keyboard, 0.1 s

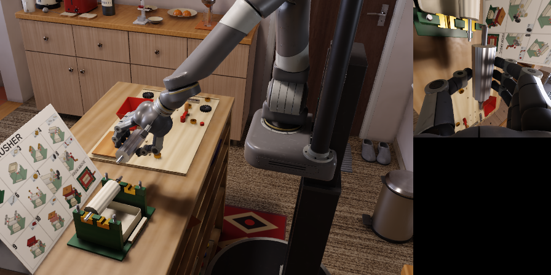R -199 692 1048, -55 82 18, -78 -58 22, 40, tips 0 -32 175, 30 31 178, 0 31 178, -30 31 178. Base. Camera 877, 2 53 85, 100 -4 0

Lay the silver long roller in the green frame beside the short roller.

> a1 r1 s24 i1 j3 x15
